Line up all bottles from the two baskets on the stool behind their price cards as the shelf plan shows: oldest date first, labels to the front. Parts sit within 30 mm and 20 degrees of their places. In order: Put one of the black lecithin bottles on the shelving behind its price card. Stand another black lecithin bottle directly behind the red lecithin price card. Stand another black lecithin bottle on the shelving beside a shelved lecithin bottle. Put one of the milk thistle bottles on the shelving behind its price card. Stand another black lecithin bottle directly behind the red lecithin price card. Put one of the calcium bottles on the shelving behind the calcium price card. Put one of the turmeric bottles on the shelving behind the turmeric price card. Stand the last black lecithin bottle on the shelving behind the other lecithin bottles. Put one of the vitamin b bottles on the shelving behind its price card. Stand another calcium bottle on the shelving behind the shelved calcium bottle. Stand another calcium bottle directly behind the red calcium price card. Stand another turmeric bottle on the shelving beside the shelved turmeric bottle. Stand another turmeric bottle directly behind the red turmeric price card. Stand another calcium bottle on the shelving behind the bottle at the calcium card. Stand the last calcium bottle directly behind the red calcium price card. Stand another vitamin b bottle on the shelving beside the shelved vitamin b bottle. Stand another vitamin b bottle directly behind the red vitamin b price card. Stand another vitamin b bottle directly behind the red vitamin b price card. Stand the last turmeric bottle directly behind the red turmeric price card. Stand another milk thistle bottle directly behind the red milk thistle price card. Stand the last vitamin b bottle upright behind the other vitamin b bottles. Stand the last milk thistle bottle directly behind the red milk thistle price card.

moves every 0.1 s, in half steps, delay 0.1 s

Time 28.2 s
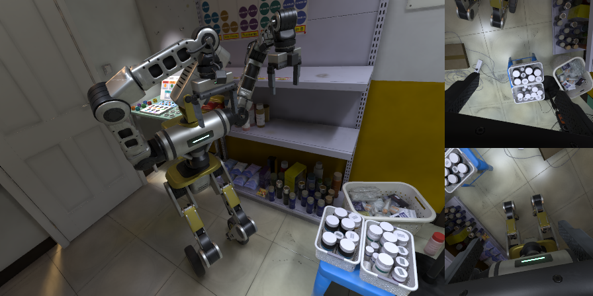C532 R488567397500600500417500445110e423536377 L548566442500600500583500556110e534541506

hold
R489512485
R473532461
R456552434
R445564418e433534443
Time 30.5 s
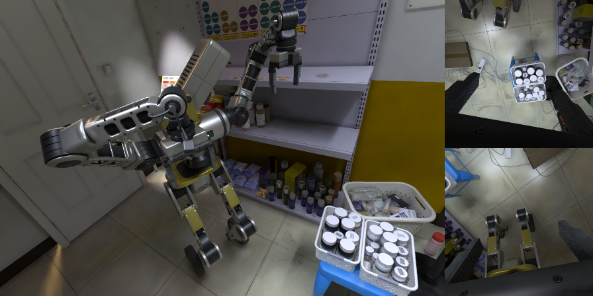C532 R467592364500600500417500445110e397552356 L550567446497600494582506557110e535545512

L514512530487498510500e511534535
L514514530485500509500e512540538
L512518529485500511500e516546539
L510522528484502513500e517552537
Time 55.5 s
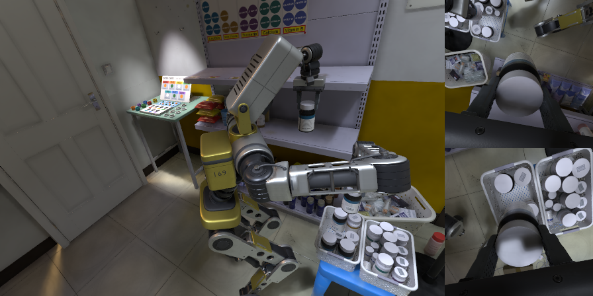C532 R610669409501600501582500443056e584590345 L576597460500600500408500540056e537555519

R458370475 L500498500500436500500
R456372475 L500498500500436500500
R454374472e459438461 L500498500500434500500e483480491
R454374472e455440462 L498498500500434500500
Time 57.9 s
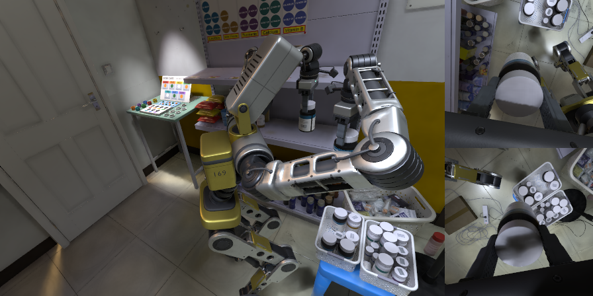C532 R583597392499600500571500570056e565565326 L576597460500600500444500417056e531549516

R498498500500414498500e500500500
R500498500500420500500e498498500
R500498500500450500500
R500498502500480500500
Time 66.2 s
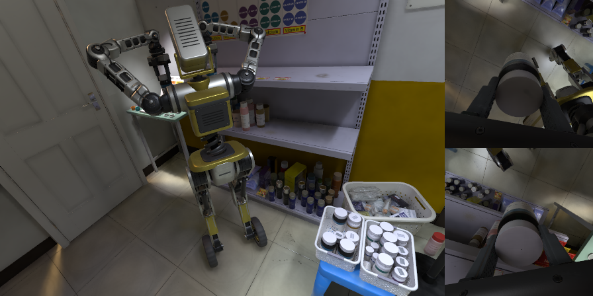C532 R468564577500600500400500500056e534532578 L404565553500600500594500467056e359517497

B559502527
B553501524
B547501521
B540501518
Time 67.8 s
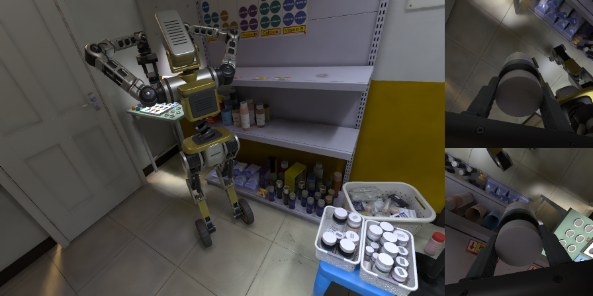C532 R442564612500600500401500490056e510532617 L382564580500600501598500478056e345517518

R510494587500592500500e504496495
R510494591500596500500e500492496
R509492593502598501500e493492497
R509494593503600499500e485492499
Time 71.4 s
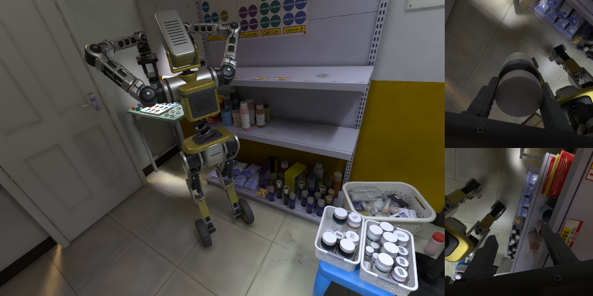C532 R442564611500600501512499599064e513523609 L381564580500600500598500478056e345517518

hold
hold
B500500497
B500500490
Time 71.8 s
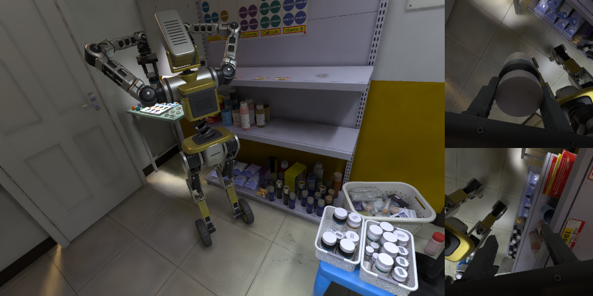C532 R443564611500600500513500599064e513523609 L382564580500600500598500478056e345517518

B500500482
B500500473
B500500465
L502498501 B500500458
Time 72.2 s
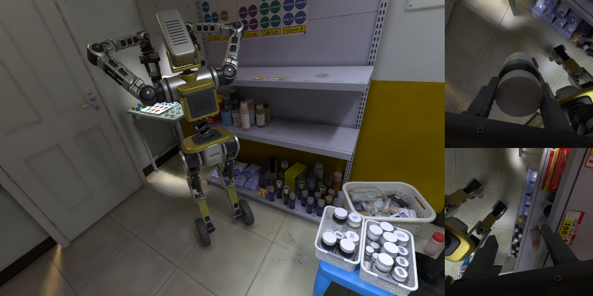C532 R448564611500600500519500598064e517523606 L385564584500600500596500472056e345517523

B500500451
R503500499 B500500444
B500500438
B500500432
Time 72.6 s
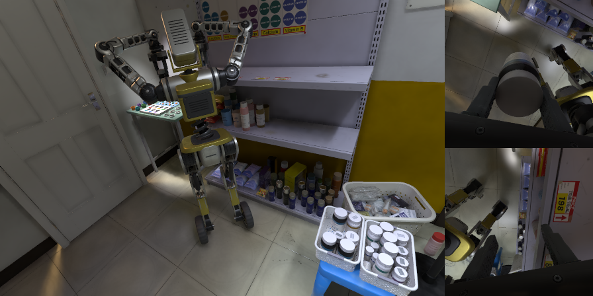C532 R462564610500600500533500594064e529523596 L396564593500600500591500458056e347517538

B500500428
L502500500 B500500424
B500500421
B500500418
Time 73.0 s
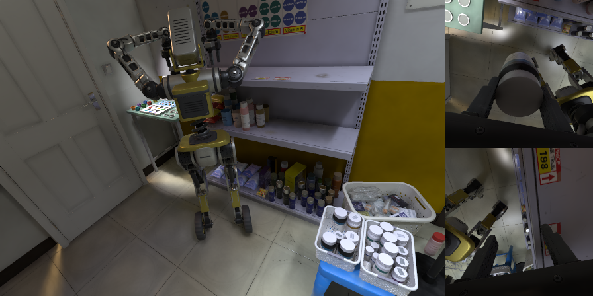C532 R484564604500600500556500583064e547523571 L416565604500600500577500437056e356517565

L500498500 B500500417
B500500416
B500500416
B500500417
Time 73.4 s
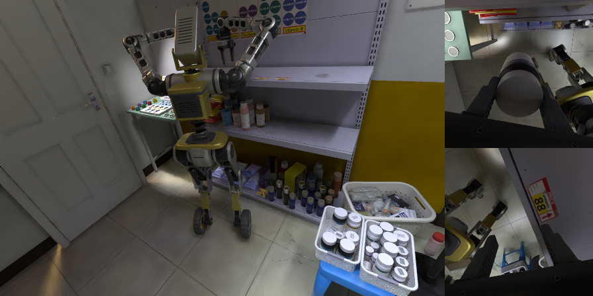C532 R504564593500600500575500567064e557523545 L438564610500600500559500419056e370517587

B500500419
B500500422
B500500426
B500500430
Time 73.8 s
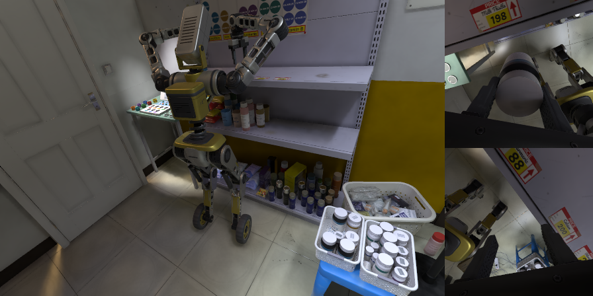C532 R520564578500600500588500547064e560523520 L460564610500600500539500408056e388517604

B500500435
B500500441
B500500447
B500500454
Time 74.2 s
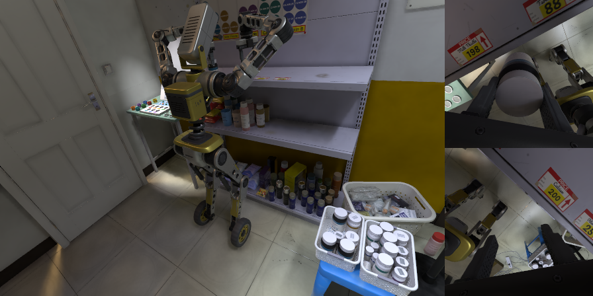C532 R529564565500600500595500531064e558523500 L476564607500600500521500402056e404517614

B500500461
L497498500 B500500469
B500500477
R499500501 B500500486
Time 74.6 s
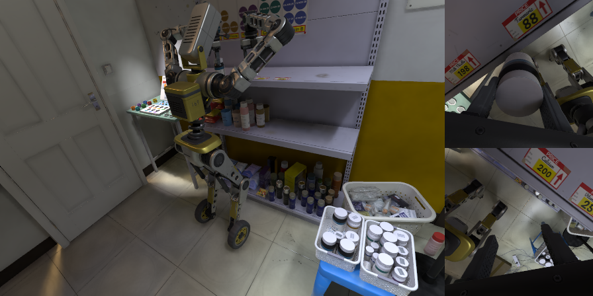C532 R533564557500600500598500521064e556523489 L484564604500600500512500401056e414517618

L499500501 B500500494
R500500503
hold
R500500500
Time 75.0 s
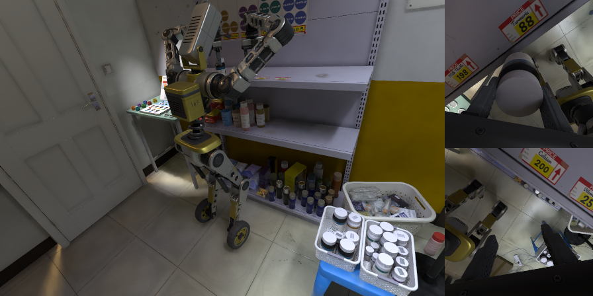C532 R534564556500600500598500520064e555523489 L485565604500600500511500401056e414517618

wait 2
L492480526500488500500
L484458551500474500500
L474438572503462500500
L470430582507456498500
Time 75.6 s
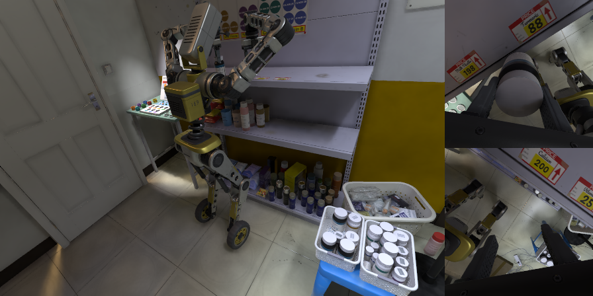C532 R534564556500600500598500520064e555523489 L483560609500600500520500402056e412517618

L469426584511454494500e474490483
L467426582515452490500e476486479
L463428578521452487500e474494489
L461434577525452486500e475502498
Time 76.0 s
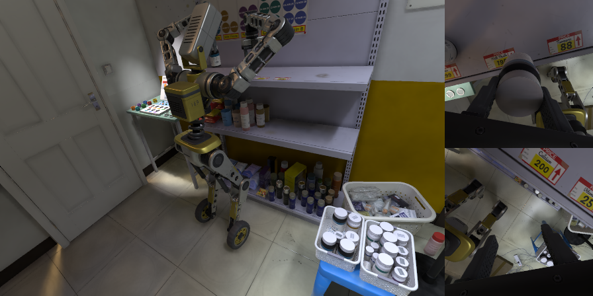C532 R534564556500600500598500520064e555523489 L475543628504599509555506417056e406516615

L462444588520454486500
L465452599510454487500
L466464609503454489500
L466476615500454489500
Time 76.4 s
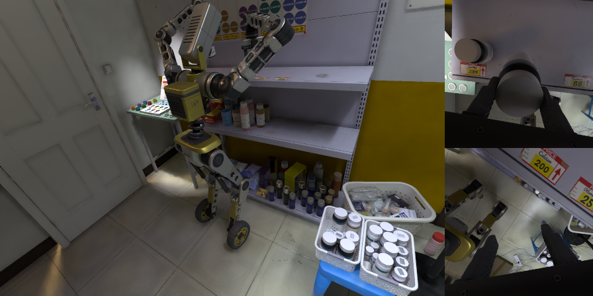C532 R534564556500600500598500520064e555523489 L467532648508597522581507441056e405517616

L465490619498454490500
L466500615498454490500
L473518594498460490500
L481536571497468494500
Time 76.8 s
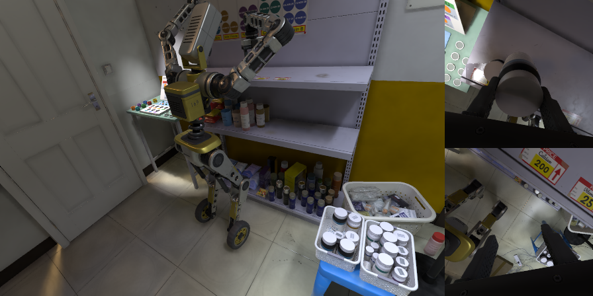C532 R534564556500600500598500520064e555523489 L459531672508597523596499472056e411519620

L492558551487468499500
L502578538476466502500
L509598528473464505500e531534528
L509608523475464506500
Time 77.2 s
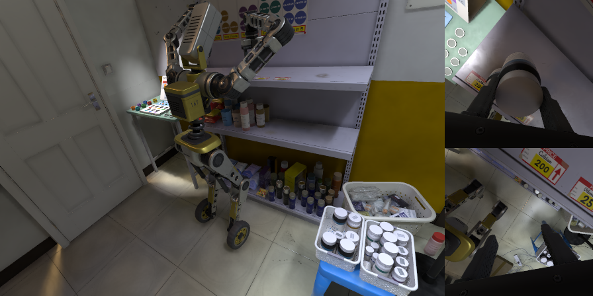C532 R534564556500600500598500520064e555523489 L457545682504599512600496496056e416526626

L506598514482476504500
L503578508489492503500
L501552504e486528517
L501532501e486520512
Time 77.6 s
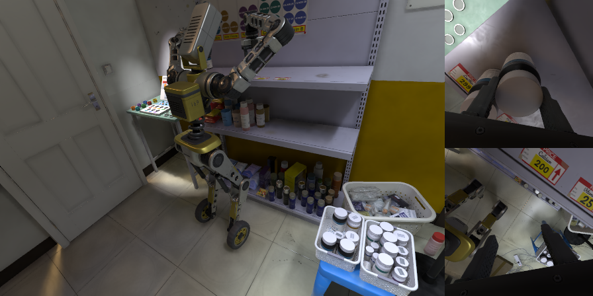C532 R534564556500600500598500520064e555523489 L458563685500600501599500511056e417531630

L500516500500500500500
hold
hold
L501500499500500500510
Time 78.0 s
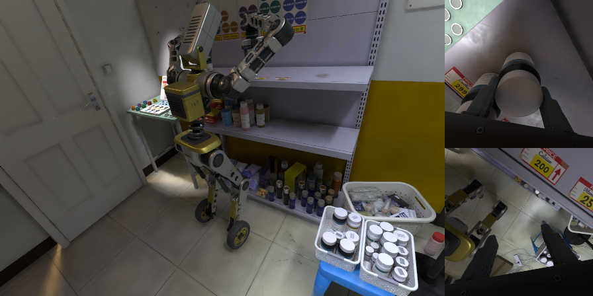C532 R534564556500600500598500520064e555523489 L458568685500600500599500511056e415534632

L501500499500500500508
L500494500
L500468500
L503440494
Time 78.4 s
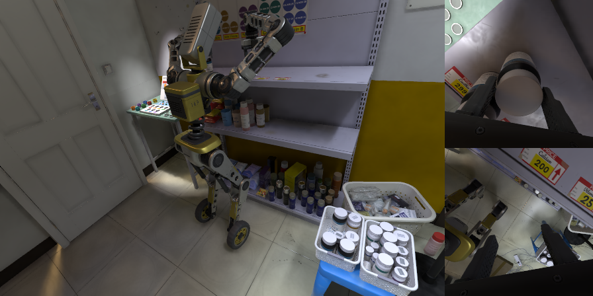C532 R534564556500600500598500520064e555523489 L458566685500600500599500511064e416533632

L507434476
L514444455
L523466425
L531484399
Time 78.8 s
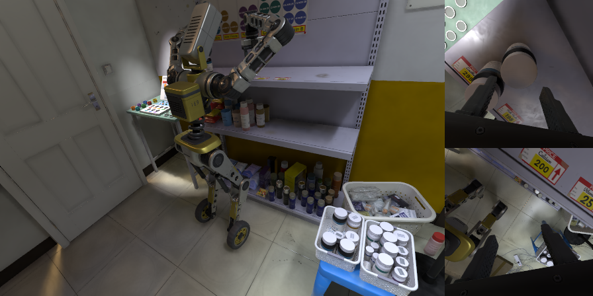C532 R534564556500600500598500520064e555523489 L461554678500600500599500511064e416528628

L537496382e453480482
L538504375e463480481
L539510374e474484483
L539516374e487484485
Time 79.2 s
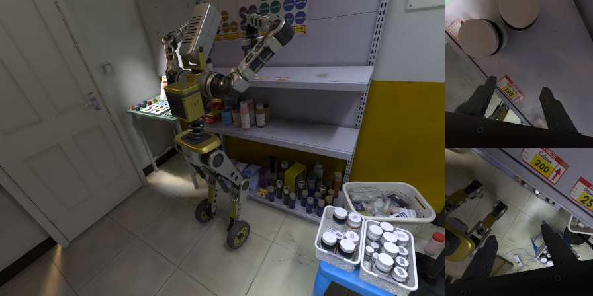C532 R534564556500600500598500520064e555523489 L469553653500600501599500511064e408524624

L541522375
L541526375
L541528375
L539530376
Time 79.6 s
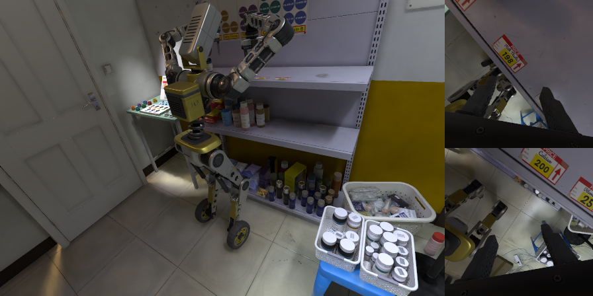C532 R534564556500600500598500520064e555523489 L477557630500600501599500511064e408521622

L537528385e529472476
L531526399e531472474
L519516438e521484484
L508506477e507496496
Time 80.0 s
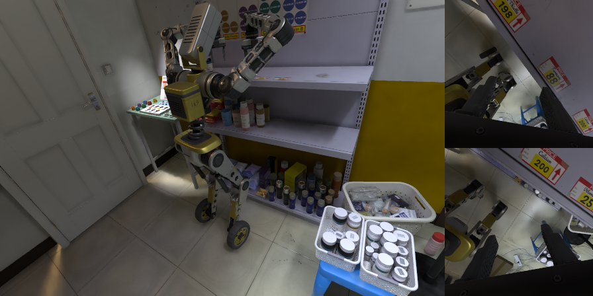C532 R534564556500600500598500520064e555523489 L485563605500600501599500511064e415515616

hold
L500500500497500500500
hold
hold
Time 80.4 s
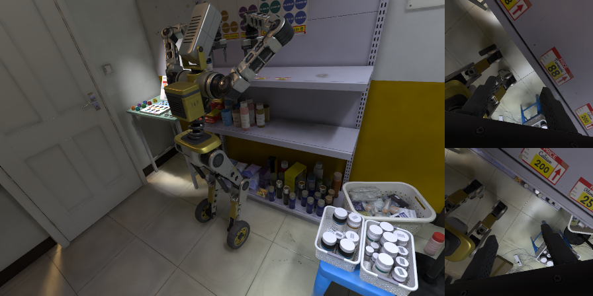C532 R534564556500600500598500520064e555523489 L486564604500600500599500511064e415515616

B496500495
B489500486
B480500474
B471501462
